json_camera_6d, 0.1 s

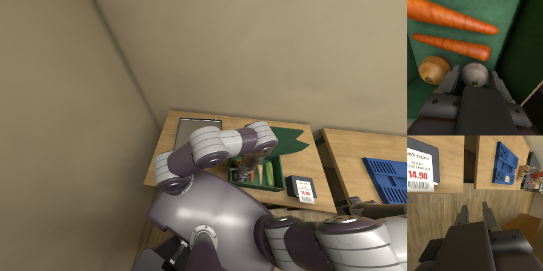R 632 297 557, 65 26 71, 73 -47 -49, 34. L 215 250 845, -3 52 85, -14 84 -52, 70. Base. Camera 887, 0 -51 -86
{"right": {"position": [0.632, 0.297, 0.557], "rotation": [-0.211, -0.842, 0.497, 0.731, -0.473, -0.492], "gripper": 0.034}, "left": {"position": [0.215, 0.250, 0.845], "rotation": [0.990, 0.132, -0.049, -0.138, 0.844, -0.519], "gripper": 0.070}, "base": [0.000, 0.000, 0.000]}

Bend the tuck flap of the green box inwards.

{"right": {"position": [0.632, 0.297, 0.556], "rotation": [-0.211, -0.842, 0.497, 0.730, -0.473, -0.492], "gripper": 0.034}, "left": {"position": [0.215, 0.246, 0.836], "rotation": [0.990, 0.128, -0.055, -0.138, 0.844, -0.518], "gripper": 0.070}, "base": [0.000, 0.000, 0.000]}
